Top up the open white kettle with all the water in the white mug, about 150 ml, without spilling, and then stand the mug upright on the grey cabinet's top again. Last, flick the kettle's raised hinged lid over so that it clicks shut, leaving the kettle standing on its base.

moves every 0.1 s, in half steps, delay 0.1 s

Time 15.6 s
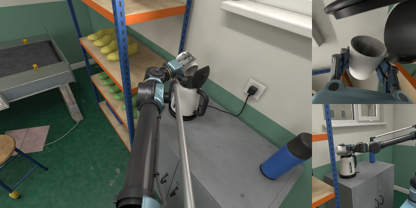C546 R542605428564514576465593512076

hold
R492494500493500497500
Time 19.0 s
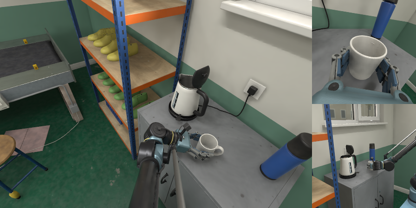C546 R564664346594534498498500400077

hold
R498498498
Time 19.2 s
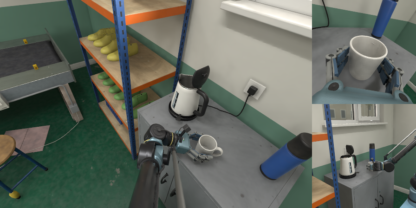C546 R565665345594534498498500400106

hold
hold
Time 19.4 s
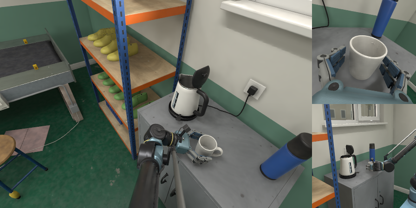C546 R565666345594534498498500400106

hold
hold
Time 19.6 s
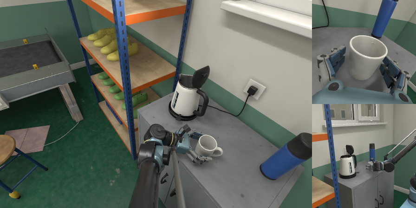C546 R565666345594534498498500400106

hold
hold
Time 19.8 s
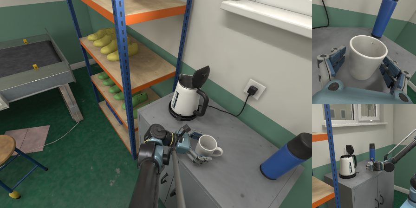C546 R565666345594534498498500400106

hold
hold
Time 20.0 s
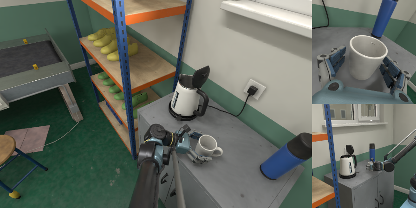C546 R565666346594534498498500400106

hold
hold
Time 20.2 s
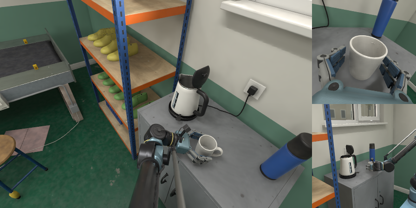C546 R565666346594534498498500400106

hold
hold
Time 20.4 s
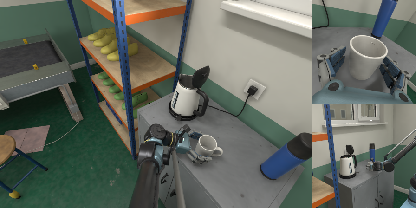C546 R565666345594534498498500400106

hold
R492474500500498500500
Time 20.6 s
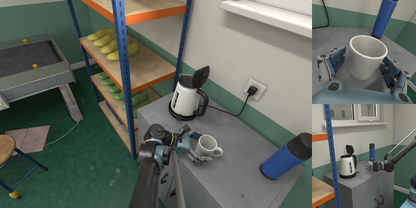C546 R565666345594534498498500400106

R484448499500496502500
R473422499498494502500
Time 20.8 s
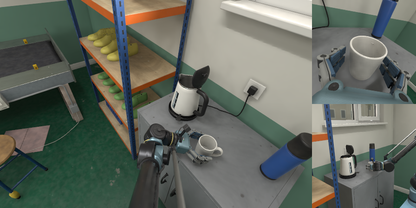C546 R564662346594534499499500400106

R467406500499492504500
R459398499501490504500
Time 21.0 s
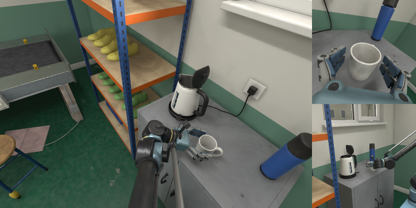C546 R561654346593536501501499400106

R454398503501488504491
R456398512499486504500
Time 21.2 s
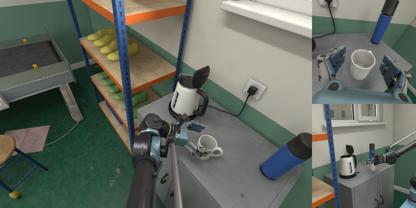C546 R557643346592538504505500400106

R460400526499484506464
R478404543499484506500
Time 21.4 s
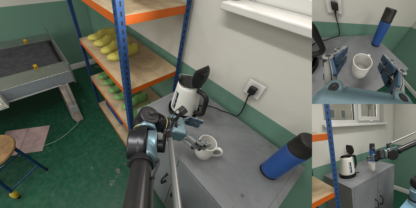C546 R552632347591540509510499401094

R497410560499484506460
R515416570499484506475
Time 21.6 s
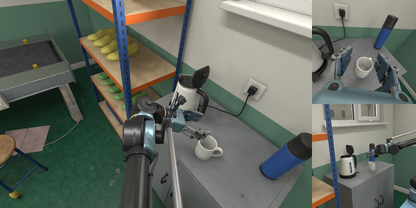C546 R550623352589543514516499401060

R527422576499486506470
R535428579499488504500
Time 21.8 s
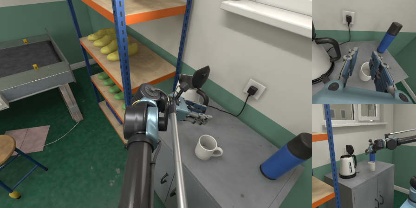C546 R553614360587546518521499402038

R539432580501488504476
R539436580501488504500
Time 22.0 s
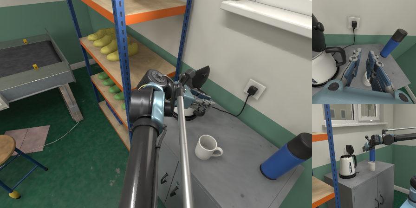C546 R556607369585548521525498403018

R538438582501488504490
R536442585501488504500
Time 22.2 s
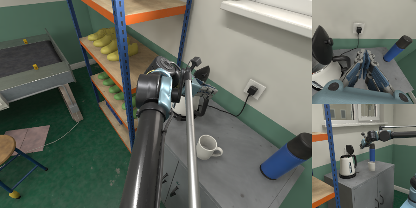C546 R561601377583550524529499404000

R530446582501488504500
R519458568500490502500
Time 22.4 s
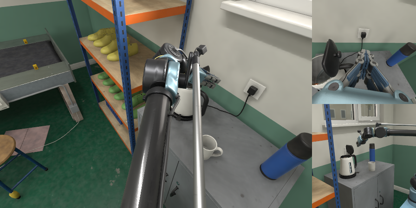C546 R564595386581552528533499405000

R509472549500492500500
R503486528502496500500
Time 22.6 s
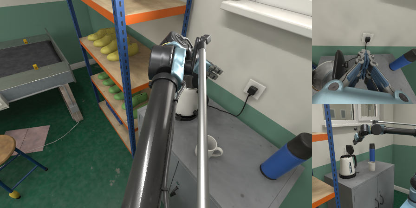C546 R566591393579553530536499407000

R500494510502498500500
hold
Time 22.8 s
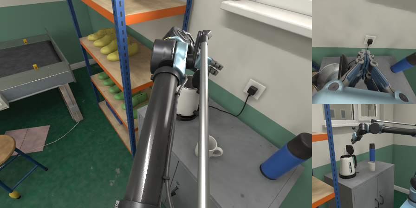C546 R566590395579553531536500407000

hold
R485500515
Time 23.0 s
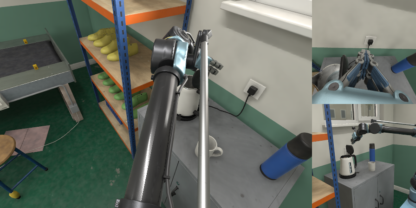C546 R566590395579553531537500407000

R472502534
R464506547
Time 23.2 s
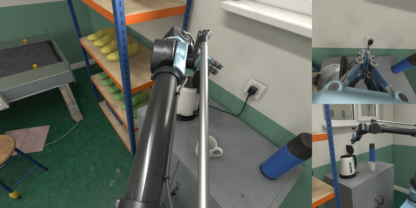C546 R565590397579553531537500407000

R461506550
R457510555
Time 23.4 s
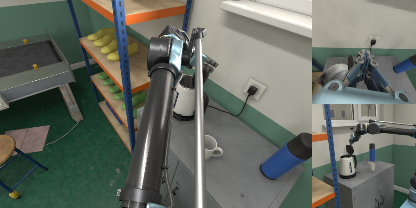C546 R561591403579553531537500407000

R453512556500500500518
R441506544
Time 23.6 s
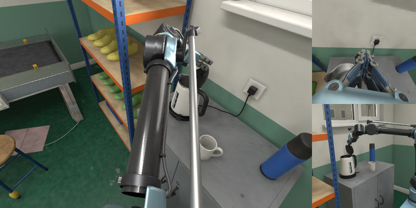C546 R556592408579553531537500407000

R428492526500500500540
R418472499500500500530
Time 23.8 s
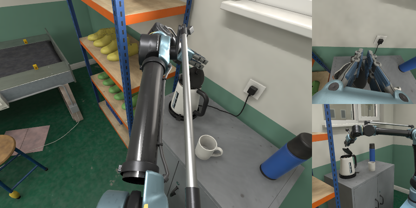C546 R550593413579553531537500407022

R417458479500500500540
R416452467500498500528
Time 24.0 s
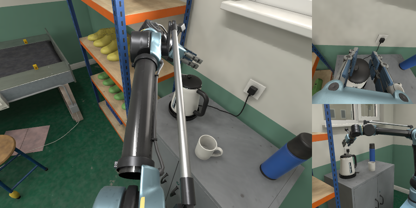C546 R541589412579552531536500407052

R423454470500498500530
R439462477
